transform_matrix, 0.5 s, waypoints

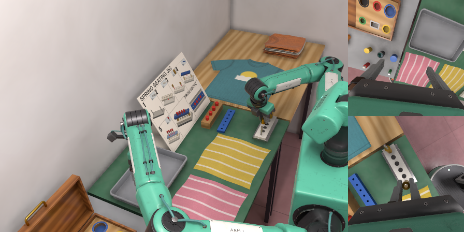R 311 -457 110, -17 -30 -94, -88 48 1, 18. L 624 99 260, 0 0 -100, 0 -100 0, 110. Base. Camera 171 901 1200, 30 -73 -62, -94 -33 -6
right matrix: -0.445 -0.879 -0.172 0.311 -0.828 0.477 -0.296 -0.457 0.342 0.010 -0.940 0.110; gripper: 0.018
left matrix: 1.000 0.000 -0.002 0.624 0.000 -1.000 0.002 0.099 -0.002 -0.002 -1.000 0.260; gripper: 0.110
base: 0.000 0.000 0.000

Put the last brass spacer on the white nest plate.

right matrix: -0.445 -0.879 -0.172 0.315 -0.828 0.477 -0.296 -0.450 0.342 0.011 -0.940 0.097; gripper: 0.000
left matrix: 1.000 0.000 -0.002 0.624 0.000 -1.000 0.001 0.099 -0.002 -0.001 -1.000 0.260
